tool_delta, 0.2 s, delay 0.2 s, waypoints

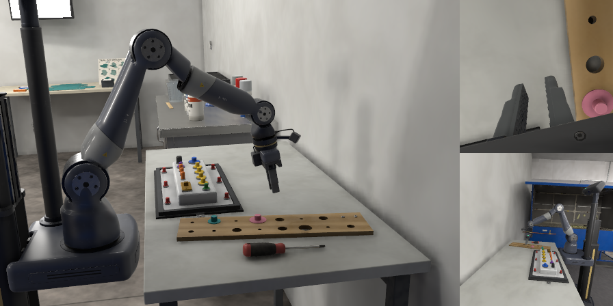R 115 451 1289, 18 98 3, 15 0 -99, 22. Base. Camera 531, -1 26 97, 100 3 0

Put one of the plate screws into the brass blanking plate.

R547526514499504499500 B501501500
